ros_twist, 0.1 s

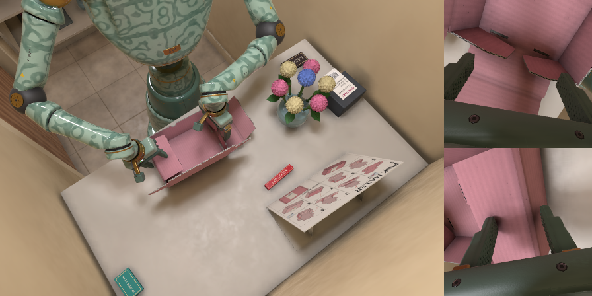R 428 -190 83, 3 36 -93, 9 -93 -35, 52. L 409 38 111, 3 0 -100, -96 -27 -2, 100. Base. Camera 851 -132 1148, -33 14 -94, 42 91 -1

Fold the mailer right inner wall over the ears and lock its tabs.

right_twist: {linear: {x: 0.000, y: 0.000, z: 0.000}, angular: {x: 0.00, y: 0.00, z: 0.00}}
right_gripper: {position: 0.052}
left_twist: {linear: {x: -0.008, y: 0.005, z: -0.001}, angular: {x: 0.03, y: 0.08, z: -0.60}}
left_gripper: {position: 0.104}
cmd_vel: {linear: {x: 0.000, y: 0.000}, angular: {z: 0.00}}
